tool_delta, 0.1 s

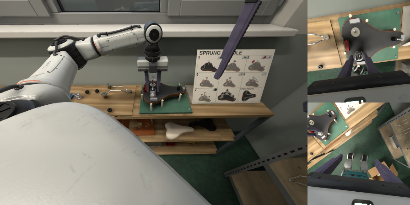R 194 115 152, 0 100 0, 75 0 -67, 128. L -4 352 433, 0 100 0, 100 0 2, 42. Base. Camera 467, 0 73 69, 100 0 0

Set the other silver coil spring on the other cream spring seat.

R500500500 L501494457500500500500
